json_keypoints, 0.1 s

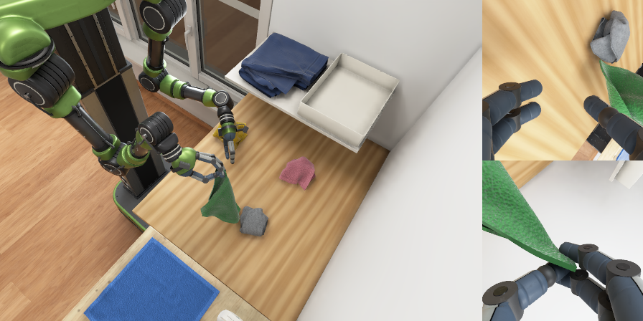R 560 -34 406, 78 52 -35, -17 71 68, 0, tips 0 0 142, 12 5 148, -12 -4 144. L 449 156 142, 47 -39 -79, 62 -49 61, 39, tips 0 29 146, 12 -27 147, -12 -28 146. Base. Camera 870 -376 1241, -30 43 -85, 77 64 5
{"right": {"points": [466.7, -96.5, 447.6, 562.1, -41.6, 398.8, 558.8, -27.3, 412.4], "thumb": [0.0, 0.2, 142.4], "index": [11.5, 5.5, 147.6], "middle": [-11.5, -4.5, 143.9]}, "left": {"points": [391.8, 202.1, 236.5, 467.1, 141.2, 159.8, 430.4, 170.5, 123.5], "thumb": [0.0, 28.9, 145.6], "index": [11.5, -27.4, 147.0], "middle": [-11.5, -27.7, 146.5]}, "base": [0.0, 0.0, 0.000]}

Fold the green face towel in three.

{"right": {"points": [465.1, -94.2, 447.2, 562.1, -40.3, 400.5, 559.2, -26.5, 414.7], "thumb": [0.0, 24.0, 125.7], "index": [11.5, -21.1, 132.1], "middle": [-11.5, -23.1, 132.0]}, "left": {"points": [391.7, 202.1, 236.5, 467.0, 141.2, 159.7, 430.5, 170.4, 123.5], "thumb": [0.0, 28.6, 145.5], "index": [11.5, -27.5, 146.9], "middle": [-11.5, -27.8, 146.4]}, "base": [0.1, 0.1, 0.000]}
